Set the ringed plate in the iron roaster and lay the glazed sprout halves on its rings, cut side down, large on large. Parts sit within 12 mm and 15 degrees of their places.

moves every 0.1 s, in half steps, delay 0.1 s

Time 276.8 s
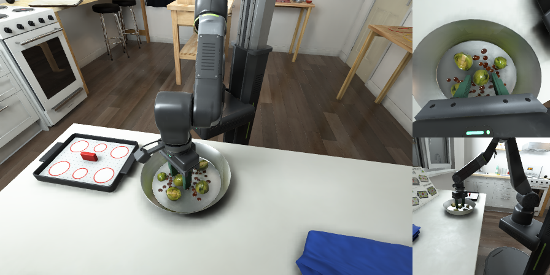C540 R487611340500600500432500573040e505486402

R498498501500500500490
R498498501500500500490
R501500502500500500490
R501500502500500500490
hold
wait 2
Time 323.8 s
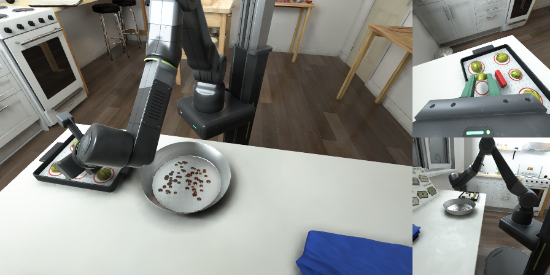C540 R413599344430562535545500589026e484503385

R501500502
hold
hold
R499500504
hold
hold
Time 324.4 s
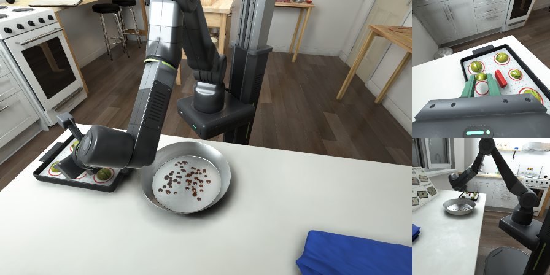C540 R413600345430561536545500589026e484503385

hold
R501504502
R501514502
R501526502
R501530504
R501522504
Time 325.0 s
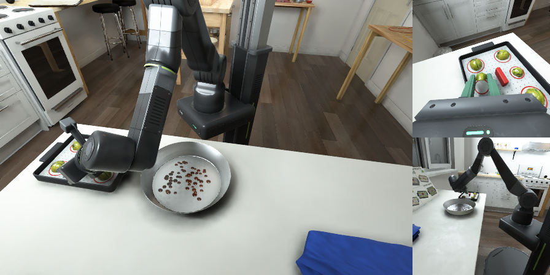C540 R413605345430561536545500589026e483506383

R501512502500500500512
hold
hold
hold
hold
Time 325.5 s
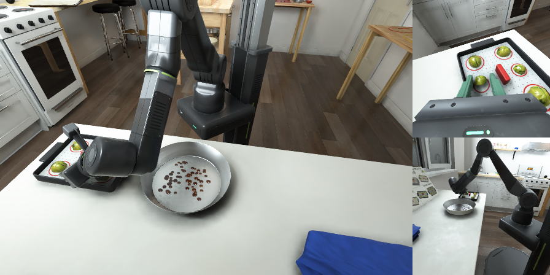C540 R413606345430561536545500589038e483507382

hold
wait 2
R501494502
R501488502499500498500
R503474503495500493500
R505456509493500488500
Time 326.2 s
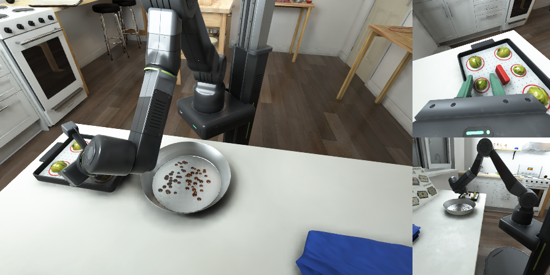C540 R414604344431563535545500589038e483505384

R513432517487500475500
R520416527481500460500
R528412535477500455500
R530424536479500459500
R525448527485500469500
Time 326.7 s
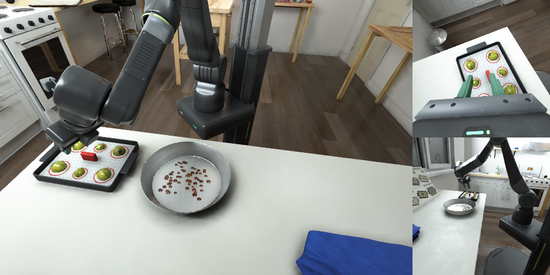C540 R418586350452584524545500589038e486490401

R514470516491500482500
R507488508
hold
hold
hold
R499498503499500498500
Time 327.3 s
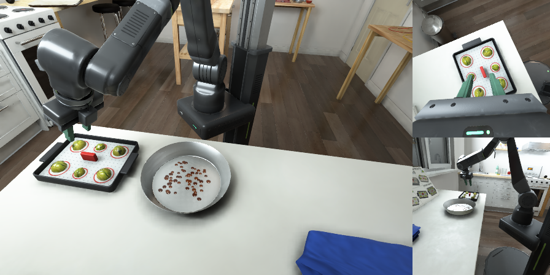C540 R421581353462590519545500589038e487484410

hold
hold
hold
hold
hold
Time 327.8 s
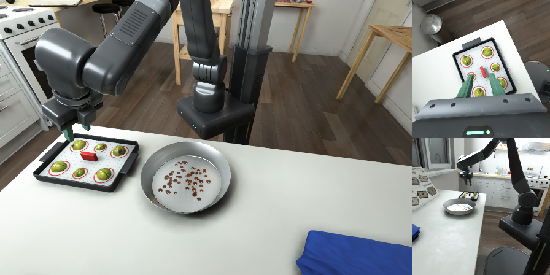C540 R421581353463591519545500589038e487484410

hold
hold
hold
hold
hold
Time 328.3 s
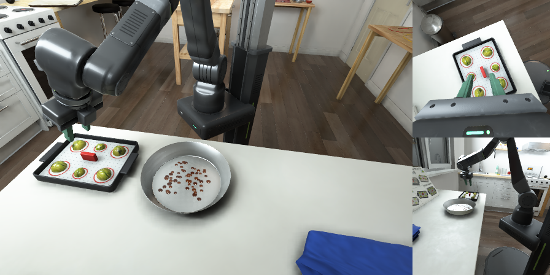C540 R421581353463591519545500589038e487484410

done
